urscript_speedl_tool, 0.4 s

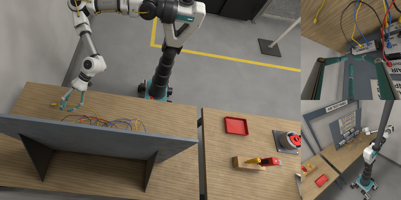R -354 915 372, -51 62 -59, 46 -38 -80, 25, tips 0 -19 199, 17 9 199, -16 10 200. Base. Camera 1964, 12 89 44, 99 -13 0

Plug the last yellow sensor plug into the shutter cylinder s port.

speedl(in_tool([-0.029, -0.134, 0.056, 0.50, -0.20, 0.41]), a=5)
rq_move(218)
set_thumb([0.000, 0.000, 0.000])
set_index([0.000, 0.000, 0.000])
set_middle([0.000, 0.000, 0.000])
set_base([0.000, 0.000, 0.000])
